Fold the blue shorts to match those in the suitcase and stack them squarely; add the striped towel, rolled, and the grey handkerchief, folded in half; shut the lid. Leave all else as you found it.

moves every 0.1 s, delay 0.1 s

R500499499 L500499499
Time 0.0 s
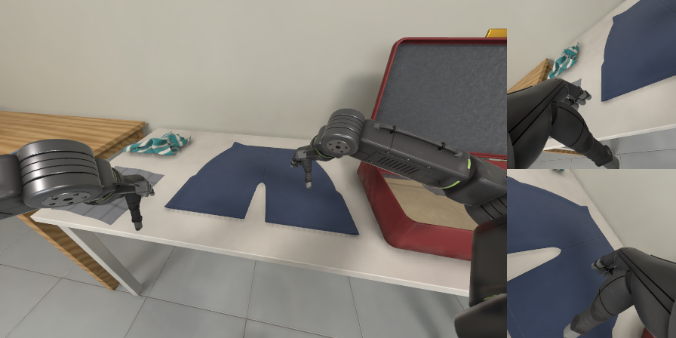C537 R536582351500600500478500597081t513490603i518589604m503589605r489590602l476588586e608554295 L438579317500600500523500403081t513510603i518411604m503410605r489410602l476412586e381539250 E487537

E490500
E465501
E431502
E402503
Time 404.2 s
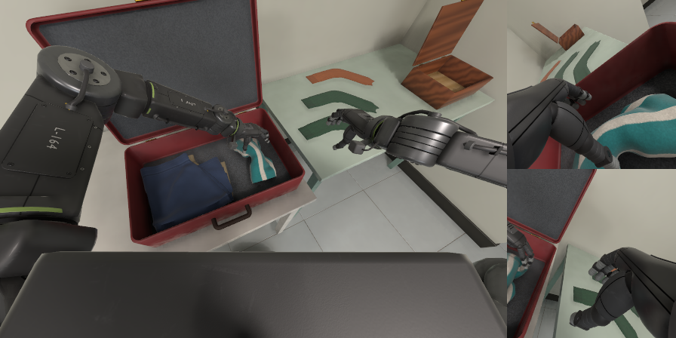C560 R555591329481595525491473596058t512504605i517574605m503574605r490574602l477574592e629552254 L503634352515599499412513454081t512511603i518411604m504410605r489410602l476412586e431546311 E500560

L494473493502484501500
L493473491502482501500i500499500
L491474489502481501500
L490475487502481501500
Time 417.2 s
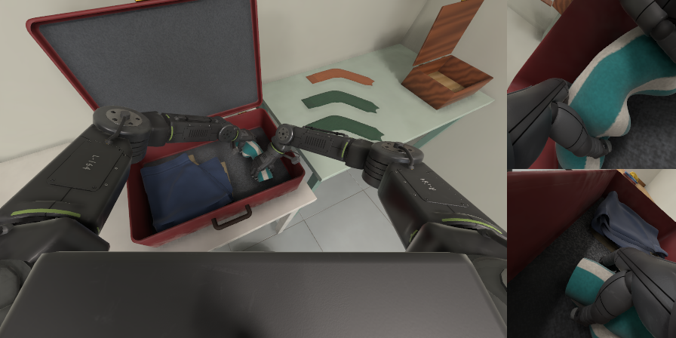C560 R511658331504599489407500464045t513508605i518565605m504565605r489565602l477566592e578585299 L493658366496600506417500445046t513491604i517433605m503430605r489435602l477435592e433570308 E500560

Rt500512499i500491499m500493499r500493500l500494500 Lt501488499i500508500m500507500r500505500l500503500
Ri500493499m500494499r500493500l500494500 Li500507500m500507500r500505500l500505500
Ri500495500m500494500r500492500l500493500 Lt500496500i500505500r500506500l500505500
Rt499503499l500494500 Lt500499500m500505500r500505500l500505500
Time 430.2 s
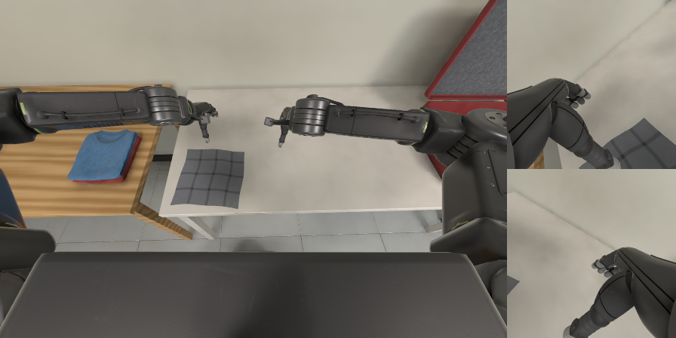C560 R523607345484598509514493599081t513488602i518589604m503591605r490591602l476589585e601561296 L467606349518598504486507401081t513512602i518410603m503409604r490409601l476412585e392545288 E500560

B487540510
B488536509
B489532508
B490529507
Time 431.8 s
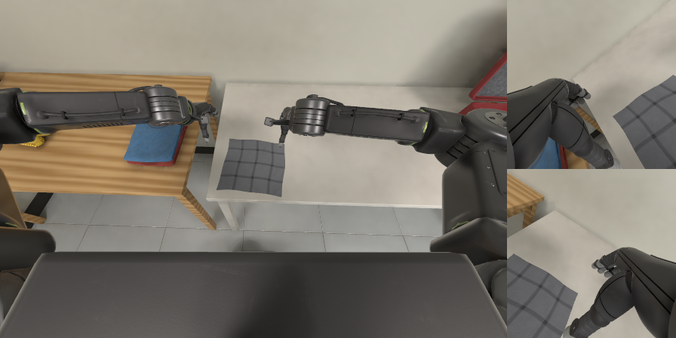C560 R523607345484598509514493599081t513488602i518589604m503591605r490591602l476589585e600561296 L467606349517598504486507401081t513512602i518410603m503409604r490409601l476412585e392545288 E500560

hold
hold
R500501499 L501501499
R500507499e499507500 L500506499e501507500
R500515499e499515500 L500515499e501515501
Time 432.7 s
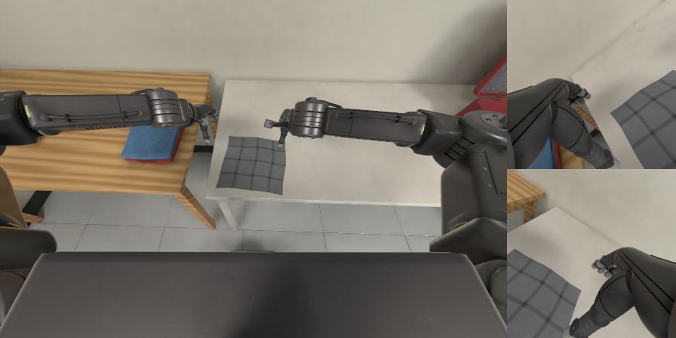C560 R523608345484598509514493599081t513488602i518589604m503591605r490591602l476589585e601561296 L467608349517598504486507401081t513512602i518410603m503409604r490409601l476412585e392545288 E500560

R501527499e500529500 L500528499e501529501
R500528499e499529500 L500528499e501529501
R500525499e499526500 L501525499e501526501
R500522499e499523501 L500522499e501523501
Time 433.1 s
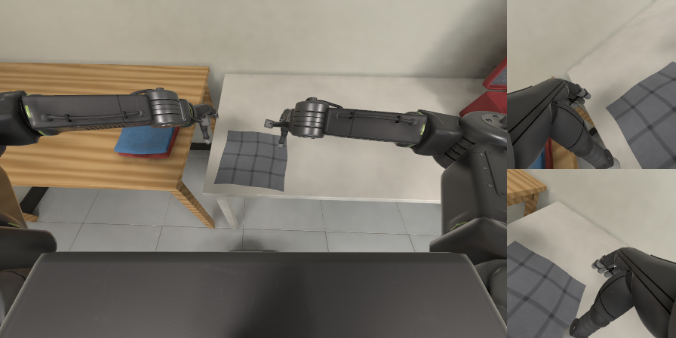C560 R523608345484598509514493599081t513488602i518589604m503591605r490591602l476589585e601561296 L467608349517598504486507401081t513512602i518410603m503409604r490409601l476412585e392545288 E500560

R500523499e500524501 L500523499e501524501
R500524499e500526501 L500524499e500526500
R500522499e500526501 L500522499e500526500
R500515499 L501515499e500520500
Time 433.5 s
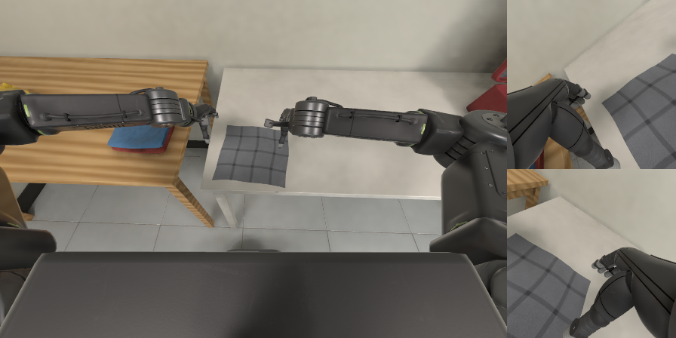C560 R523608345484598509514493599081t513488602i518589604m503591605r490591602l476589585e601560296 L467607349517598504486507401081t513512602i518410603m503409604r490409601l476412585e392544288 E500560

Le501510501
hold
hold
hold
L500500499
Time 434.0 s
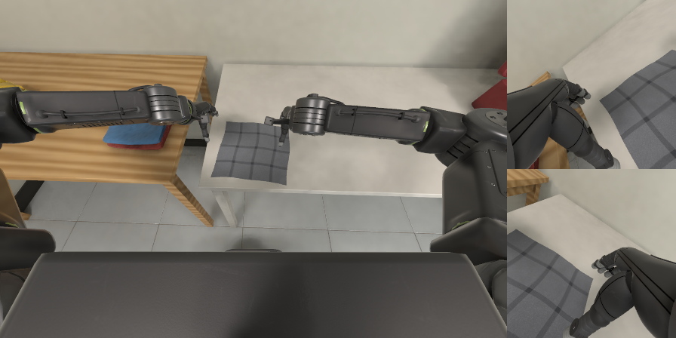C560 R523606345484598509514493599081t513488602i518589604m503591605r490591602l476589585e601561297 L467606349517598504486507401081t513512602i518410603m503409604r490409601l476412585e392544288 E500560

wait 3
Lt500499500
Lt500499501i500501501m500501501
Lt500499501r500501501l500499500
Ll500501500
Ll500501500
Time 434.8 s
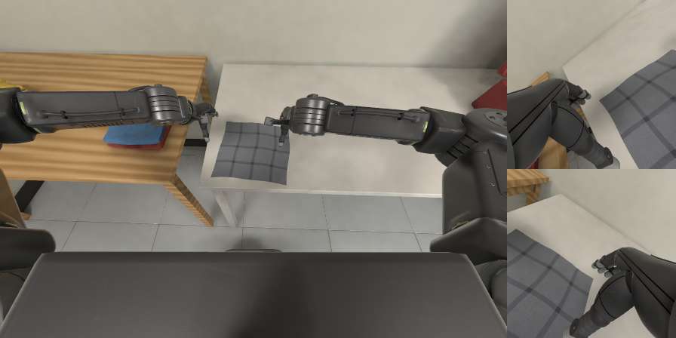C560 R523606345484598509514493599081t513488602i518589604m503591605r490591602l476589585e601561297 L467606349517598504486507401081t513512603i518410604m503410605r490409602l476411585e392544288 E500560

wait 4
Ri500501500
Rm500499500
Rt500501500i500499500r500499500
Rt500501501l500499501
hold
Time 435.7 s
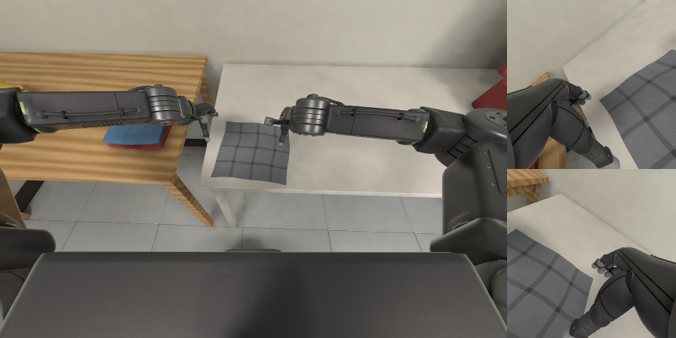C560 R523606345484598509514493599081t513489603i518589604m503590605r490590602l476589585e601561297 L467606349517598504486507401081t513511603i518411604m503410605r490410602l476412585e392544288 E500560

hold
hold
hold
R502502499t500507501i500494501m500496500r500496500l500498501 L503502499t500493501i500503501m500503500r500503500l501516506
R504506498t500513501i500487501m500490500r500491500l501494503e502496499 L505506500t500487501i500508501m500509500r500509500l501518506
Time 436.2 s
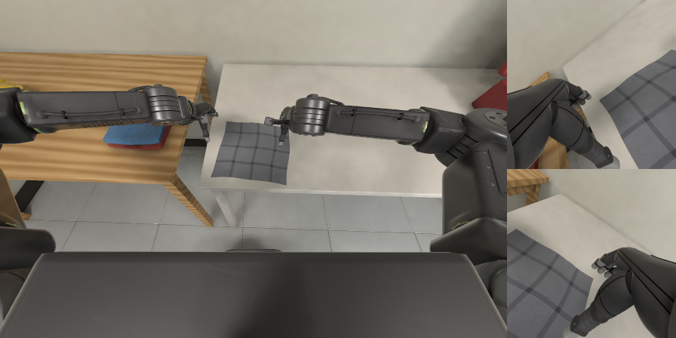C560 R523606345484598509514493599081t513490603i518588604m503590605r490590602l476588586e601561297 L467606349517598504486507401081t513511603i518411604m503410605r490410602l476413586e392544288 E500560

R506510498t500515501i500485501m500487501r500487500l501492504e504495498 L509510501t500485501i500511501m500512500r500511500
R507513498t500512500i500487500m500487500r500487500e505497497 L511514502t500487500i500512500m500512500r500511500
R507515498499499500500t500506500i500494500m500488500r500487500l500493503e504499497 L512516502t500494500i500511500m500512500r500511500
R508517498t500505500i500495500m500495500r500495500l500491502 L512517502499499500500t500495500i500509500m500510500r500510500
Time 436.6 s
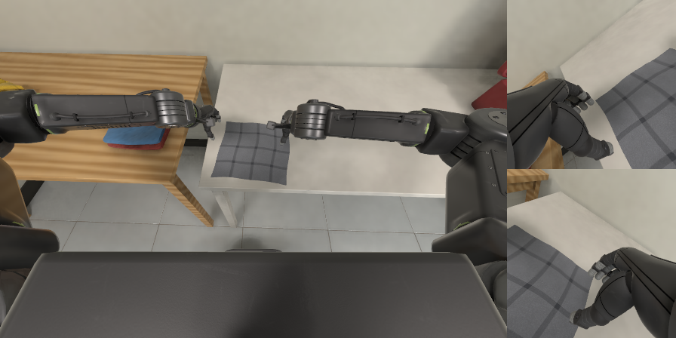C560 R525610345484598509514493599054t513506605i518571605m503575605r490574602l477580590e602560296 L470610349517598504486507401057t513494604i518425605m503424605r490423602l477430591e394546290 E500560

R507517498t500504500m500495500r500496500l500491501 L511517501t500496500i500505500m500505500r500504500
R507518498t500504500m500499500l500495500 L510518501i500501500m501500500r500503500
R505518498t500512499i500494500m500497500 L508518501t500489499i500504500m500502500r500502500
R504518499t500502500i500499500m500499500 L507518501t500497500i500502500m500501500
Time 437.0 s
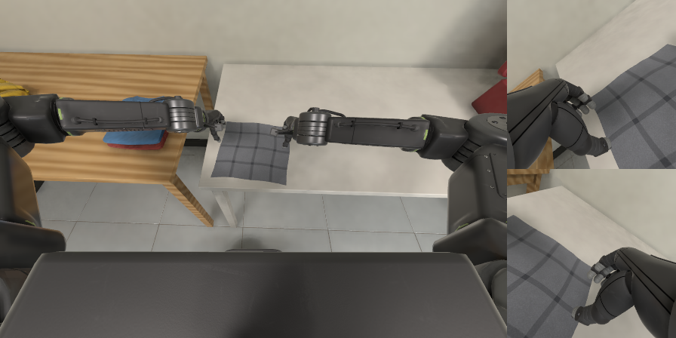C560 R527615344484598508513494599045t513511605i518567605m503569605r490569602l477570592e603561295 L473615350517598503487505401046t513489604i518431605m504430605r490430602l477430591e397549293 E500560

R503518499t500498500i500501500m500499500 L505518500t500502500i500501500m500502500
R502518499i500503500m500499500 L504519500i500499500
R502519498499500500500t500497500 L502519499
R501519499 L501519499
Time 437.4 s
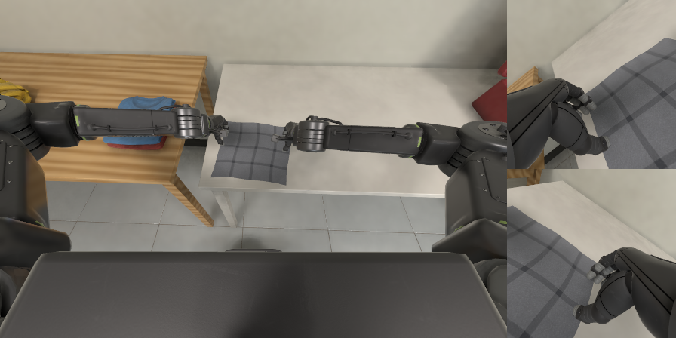C560 R528622344484598508513494599043t513512604i518567605m503568605r490568602l477570592e603564294 L475622351517598503487505401043t513488604i518433605m503432605r490432602l477430591e400553295 E500560

R500518499 L500518499
R500516499 L500516499e505507503
R500513499 L500513499
R500510499 L500509499
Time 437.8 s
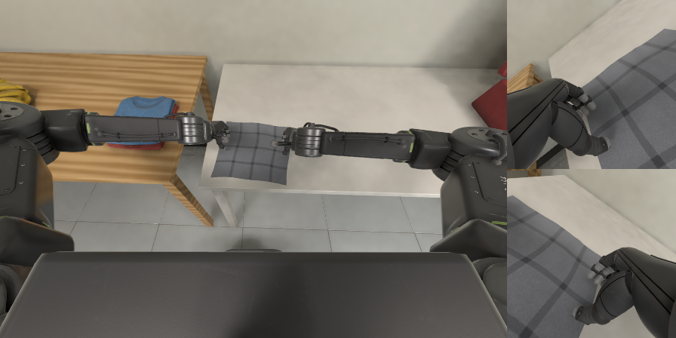C560 R528627344484598507513495599044t513511604i518567605m503568605r490568602l477570592e603567293 L475627351517598503487506401044t513489604i518433605m503432605r490432602l477430591e401557295 E500560

R500506499 L500506499
hold
hold
hold
